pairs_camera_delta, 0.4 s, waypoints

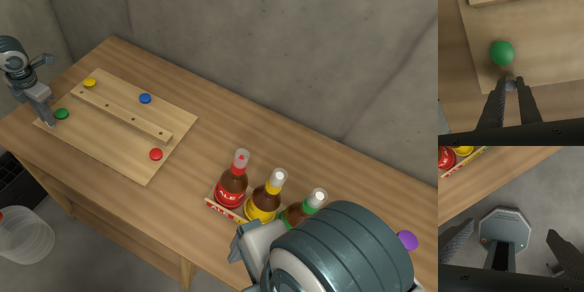R 52 222 415, -10 55 83, 37 80 -48, 128. L -548 -86 951, -11 55 83, 87 46 -19, 20. Base. Camera 848, 10 -54 -83

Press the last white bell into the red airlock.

R: position x=+0 y=+0 z=+0 | L: position x=+2 y=-12 z=-18 grip=-20 | base forward=+0 left=+0 turn_left=+0.0
